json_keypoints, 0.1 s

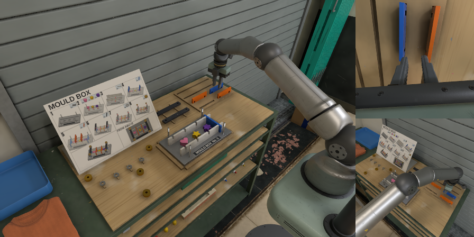R 719 -193 89, 2 1 -100, -98 -18 -2, 24. Camera -15 710 807, 59 -49 -64, -65 -76 0
{"arm": {"points": [716.8, -193.9, 208.7, 740.9, -189.1, 89.3, 697.9, -197.2, 88.3]}}

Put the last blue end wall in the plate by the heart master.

{"arm": {"points": [737.9, -220.9, 201.8, 764.1, -219.7, 82.7, 720.3, -221.5, 81.1]}}
